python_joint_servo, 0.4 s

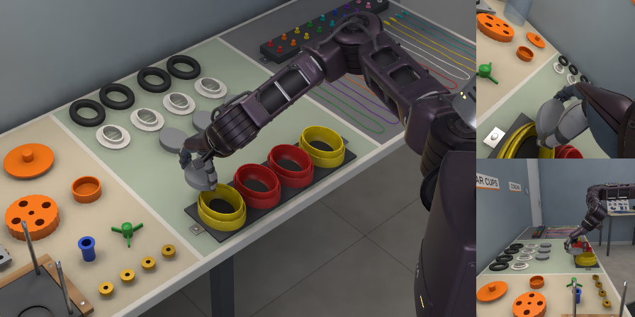R joints 92 70 -111 111 45 -75 100, 481 -364 76, 1 0 -100, 69 -73 1, 68, tips 13 1 105, 20 80 105, 5 82 105, -8 34 52, -18 33 47. Torso joints 630. Base. Camera 311 667 1061, 7 -74 -67, -100 -8 -1
arm.servo_j([1.611, 1.226, -1.931, 1.941, 0.781, -1.313, 1.741])
arm.gripper.move(0.068)
arm.move_thumb(0.013, 0.001, 0.105)
arm.move_index(0.020, 0.080, 0.105)
arm.move_middle(0.005, 0.082, 0.105)
arm.move_ring(-0.008, 0.034, 0.052)
arm.move_little(-0.018, 0.033, 0.047)
torso.move(0.630)
base.move(0.000, 0.000, 0.000)

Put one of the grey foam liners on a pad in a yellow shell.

arm.servo_j([1.642, 1.252, -1.992, 2.113, 0.751, -1.400, 1.860])
arm.gripper.move(0.053)
arm.move_thumb(0.013, 0.004, 0.105)
arm.move_index(0.020, 0.078, 0.106)
arm.move_middle(0.005, 0.080, 0.105)
